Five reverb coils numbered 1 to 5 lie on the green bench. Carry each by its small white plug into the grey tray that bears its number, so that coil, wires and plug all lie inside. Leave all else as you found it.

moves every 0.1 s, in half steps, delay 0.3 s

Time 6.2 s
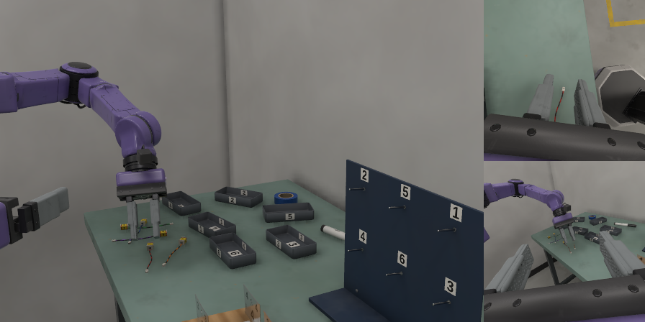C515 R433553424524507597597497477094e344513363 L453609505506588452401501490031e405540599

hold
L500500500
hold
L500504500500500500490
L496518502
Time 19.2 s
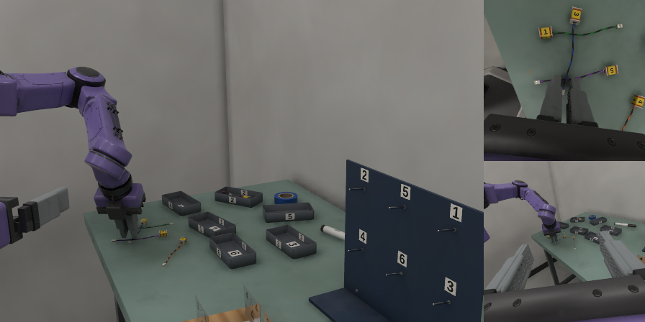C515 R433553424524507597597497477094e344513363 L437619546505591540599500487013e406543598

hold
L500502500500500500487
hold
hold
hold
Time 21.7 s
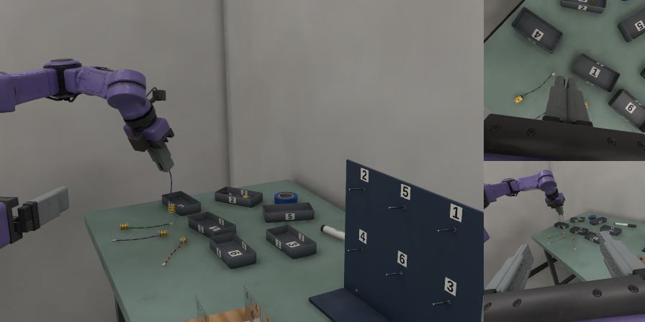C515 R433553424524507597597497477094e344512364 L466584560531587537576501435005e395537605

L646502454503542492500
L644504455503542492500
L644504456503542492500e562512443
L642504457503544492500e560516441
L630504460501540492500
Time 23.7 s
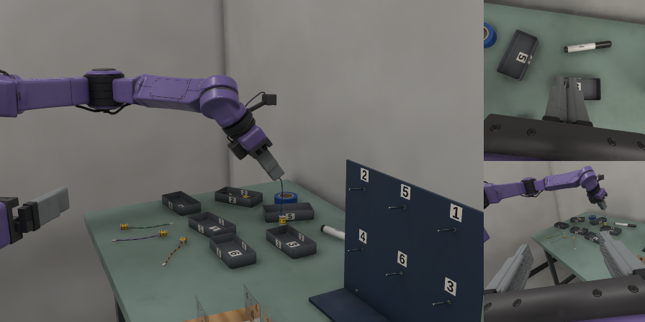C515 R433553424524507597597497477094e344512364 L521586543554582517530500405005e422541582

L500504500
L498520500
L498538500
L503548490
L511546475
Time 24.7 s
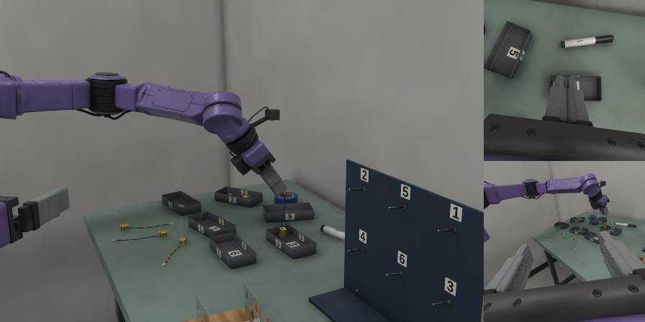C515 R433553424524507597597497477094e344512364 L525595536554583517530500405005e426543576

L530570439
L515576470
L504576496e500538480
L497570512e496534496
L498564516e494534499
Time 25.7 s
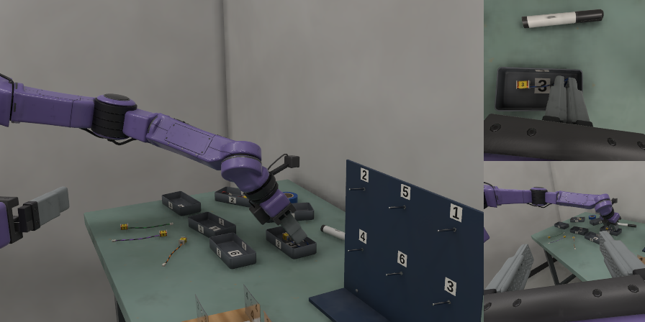C515 R433553424524507597597497477094e344512364 L531618526554582517530500405005e431554559

hold
hold
L500500500500500500512
hold
hold
hold
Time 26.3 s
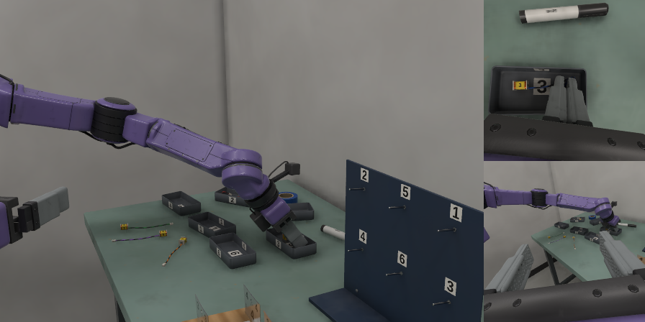C515 R433553424524507597597497477094e344512364 L531619526554582517530500405005e431555558

hold
hold
L500468500
L494438501500498500500
L470420497500486502500
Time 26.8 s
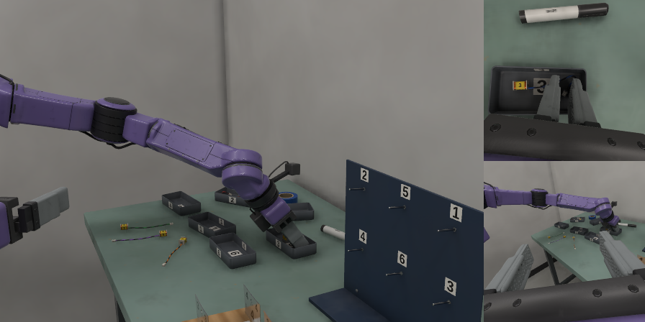C515 R433553424524507597597497477094e344512364 L531619526554582517530500405017e431555558

L439428494499472506515
L408452490497460508500
L388476486495454511500
L378494485495452511500
L372502484495450511500
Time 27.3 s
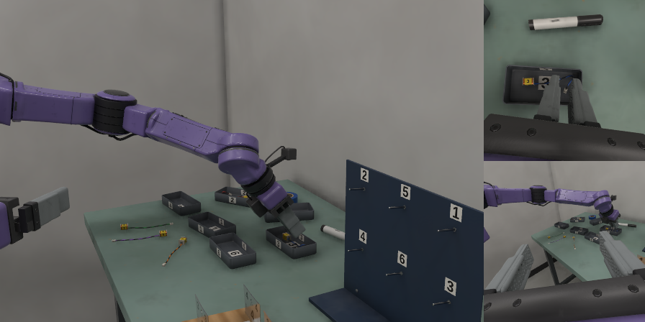C515 R433553424524507597597497477094e345512364 L526608525552583521537500407030e431549564

L370504484495450511500
L367506482493450509500e490500521
L368504484493452509500
L365506482493452509500
L368504484493452509500
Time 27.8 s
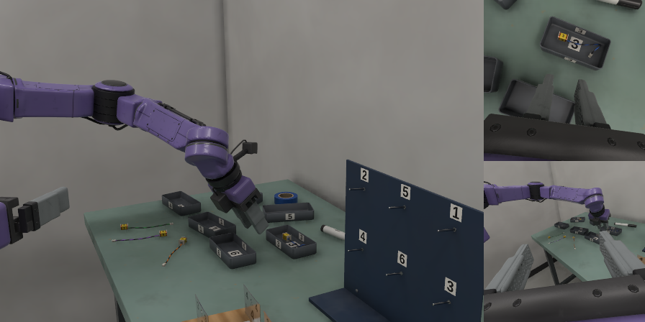C515 R433553424523507597597497477094e345512364 L503607522539587531564499423032e429546569

L365506482493450509500
L367506482491450507500
L372510484491450507500
L392526487491450507500
L419538491491454507500
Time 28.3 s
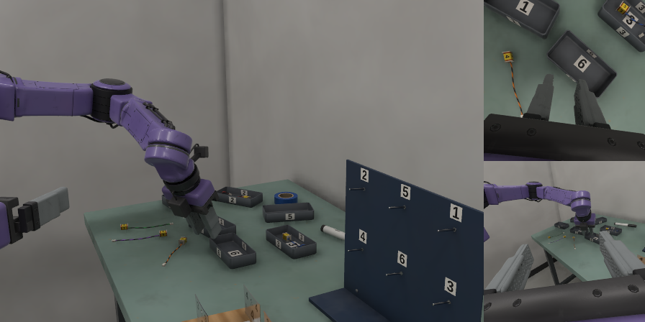C515 R433553424523507597597497477094e345512363 L478608519524590536585499447032e427546573

L451536495494466505500
L475524497496480502500
hold
hold
hold
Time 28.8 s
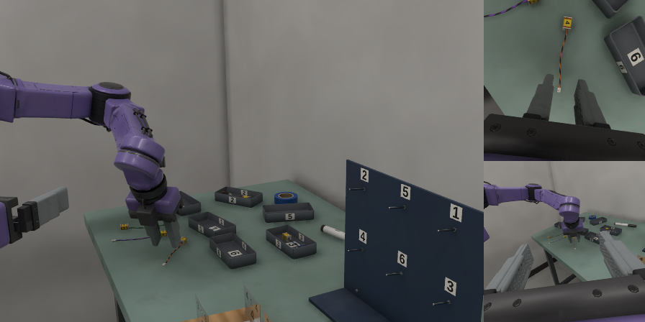C515 R433553424524507597597497477094e345512364 L461613517510593536596500473032e425550575

hold
L502518500500500500490
L504536500500502500484
L504546500
L502542500
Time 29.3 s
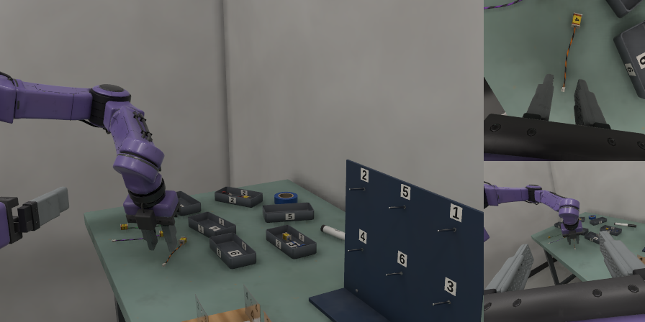C515 R433553424524507597597497477094e345512364 L460613517509593536597500476029e425550575

L500530500500502500500
L500520502
L500512502
hold
hold
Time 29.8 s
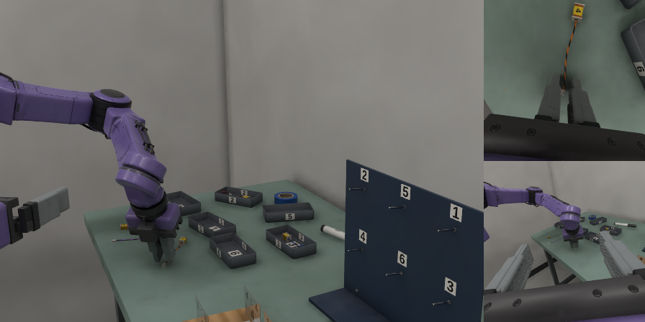C515 R433553424524507597597497477094e345512364 L461621517509593536597500475016e425553574

L500502500500500500484
hold
hold
hold
hold
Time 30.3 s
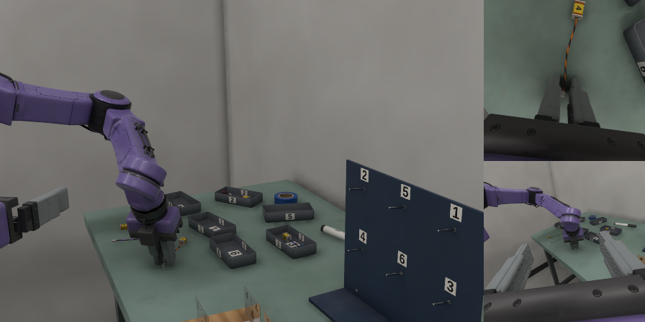C515 R433553424524507597597497477094e345512363 L461621517510593536597500474004e425554574

hold
L501488508
L504474518
L508452533500502500500
L511434547500506500500
L517412563502512500500
L520394574504516500500
L521382582506522499500e459448565
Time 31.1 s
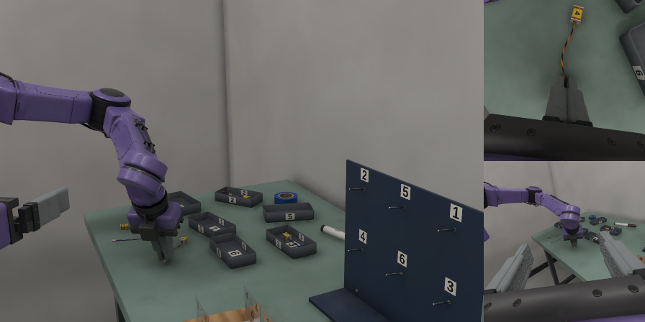C515 R433553424524507597597497477094e345512364 L461617520510593536597500474005e424550577

L519378584506526497500
L515386587506530497500
L512400593508530497500
L507422602508530497500
L504444614508530497500
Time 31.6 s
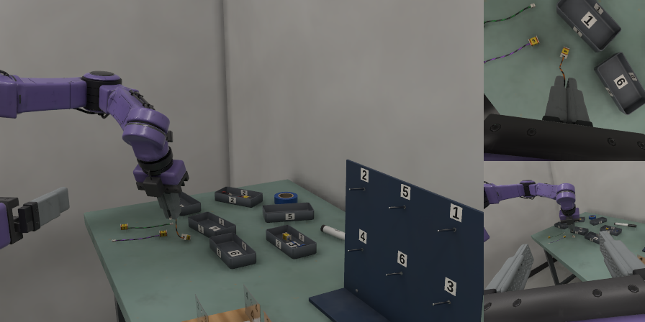C515 R433553424523507597597497477094e344512364 L465595536517592536591499460005e416541590

L502468629506530497500
L499488641506530497500
L498502651506530495500
L498508651506530495500
L499510639506528495500e382496541
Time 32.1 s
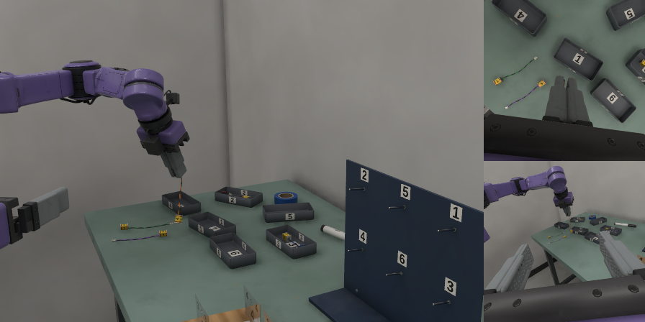C515 R433553424523507597597497477094e344512364 L467584558525590535581500442005e399537603

L499510621506526495500e400496529
L500508595504520496500e424496520
L500506572504514498500e443500512
L499502544502508498500e466500506
Le482500502
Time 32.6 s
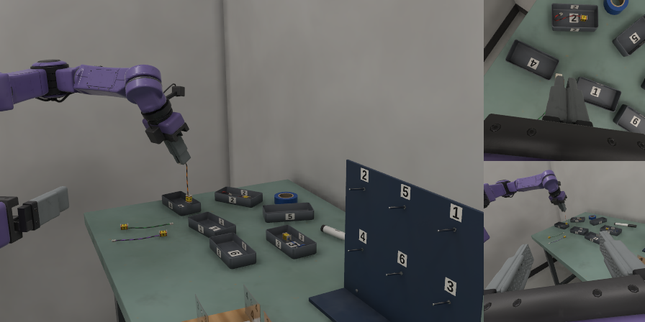C515 R433553424524507597597497477094e345512363 L467585582533588533570500429005e377537611

L499500508500502500500
L500500502
hold
hold
hold
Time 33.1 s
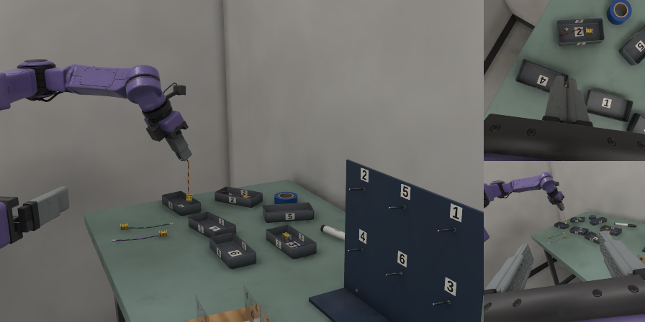C515 R433553424524507597597497477094e345512363 L467586589536588532567500425005e373537612

hold
hold
hold
hold
hold
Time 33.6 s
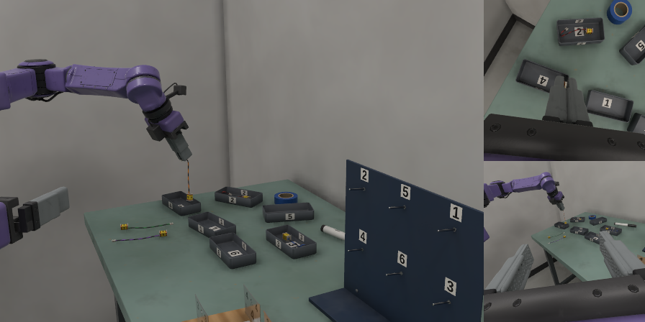C515 R433553424524507597597497477094e345512363 L467586589536588532566500425005e373537612

L498518498
L496536498
L491548507
L482546522
L471536547
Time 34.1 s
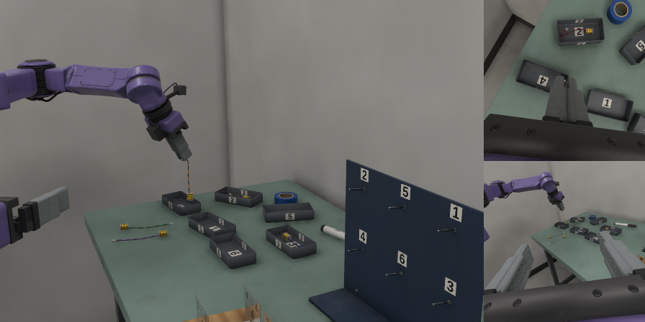C515 R433553424524507597597497477094e345512363 L466588589536588532567500425005e373537612

L457528569
L449530584e420498504
L447538588
L454556577
L466572558
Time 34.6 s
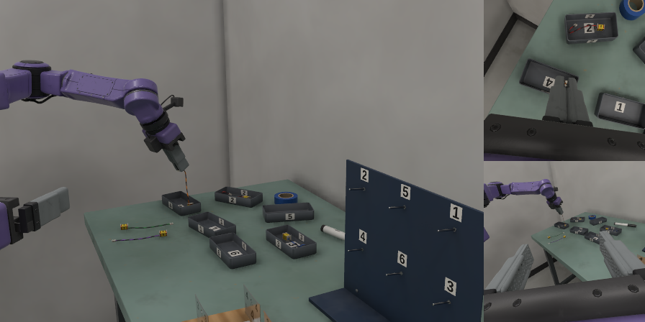C515 R433553424524507597597497477094e345512363 L461595598536588532566500425005e364538612

L483578530
L498578504
L509570491
L513564489
L511556493
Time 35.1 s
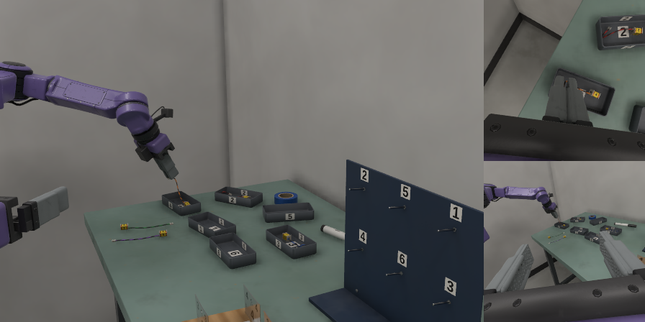C515 R433553424524507597597497477094e344512363 L455607608536588532567500425005e357539612

L508546497
L504532500
hold
hold
hold
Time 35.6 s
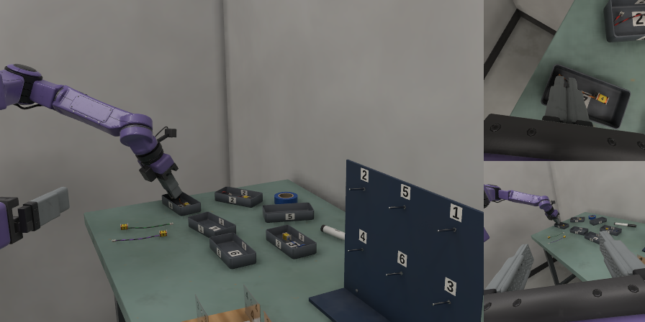C515 R433553424524507597597497477094e345512364 L457618607536588532567500425005e362541612

hold
L500498500500500500512
hold
hold
L500500500
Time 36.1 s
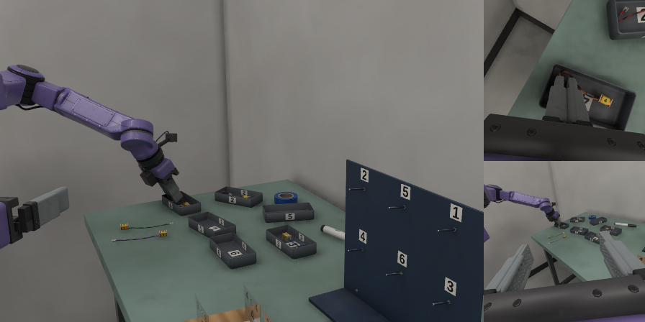C515 R433553424524507597597497477094e345512364 L457620607536588532566500425007e363541612

hold
hold
L500468500
L501438494500502500500
L504422463500514500500
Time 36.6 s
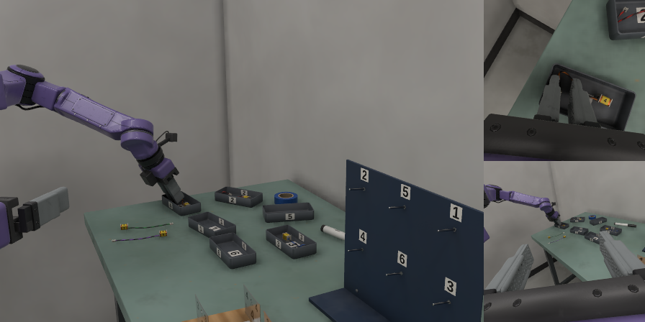C515 R433553424524507597597497477094e345512364 L457619607536588532566500425017e363541612

L506430427500528502515e496486500
L508456390498538502500e514486501
L510480368498544502500
L511498358498546502500
L513508358498548502500
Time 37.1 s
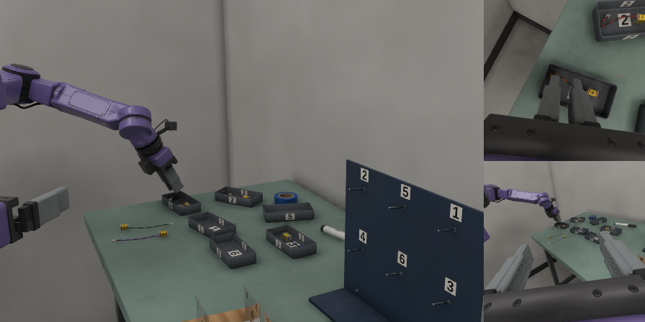C515 R433553424524507597597497477094e345512364 L458608599539588528558500419032e361539612

L510524382498548504500
L507538413498544504500
L503536449498532502500
L499524476498520500500
L499510492
